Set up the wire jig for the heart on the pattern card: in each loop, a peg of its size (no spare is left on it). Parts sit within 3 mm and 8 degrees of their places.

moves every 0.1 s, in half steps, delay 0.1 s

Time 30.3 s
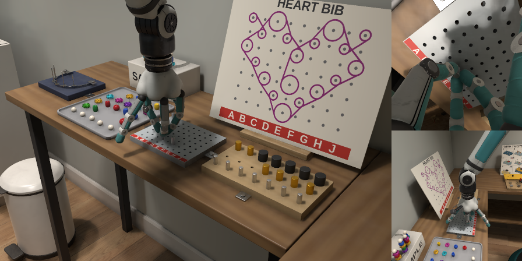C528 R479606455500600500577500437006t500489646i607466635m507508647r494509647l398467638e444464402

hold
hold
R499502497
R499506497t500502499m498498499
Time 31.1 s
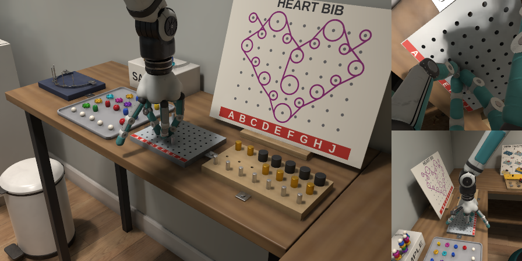C528 R479608455500600500577500437007t500488647i607466635m508509647r493510647l398467638e444465403

Rt500499500
R499496497t500497500m501503500r498503500
R502484496
R505472493i502499499m501503500l497499498
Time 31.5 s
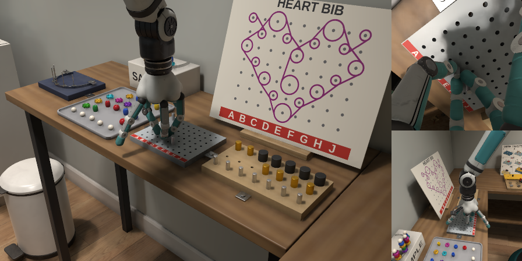C528 R479608455500600500577500437012t500486646i607466635m508510647r492511646l398467638e444465403

R521466481i504499497l493497495
R542468468500502500500t500499500i504498496m501502500r499501500l492497493
R566480455500504500500t500496500i504499496m502503500r498503500l494498494
R579492445500506500500i503499497l497499497
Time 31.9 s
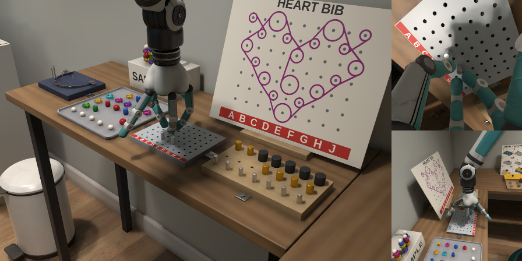C528 R486601450500600500577500436016t500484646i610464632m509513647r491513647l391465633e445461399

R585498441l498499498
R585498441500504500500l495498495
R584498439500504500500l497499498
R584498439500504500500
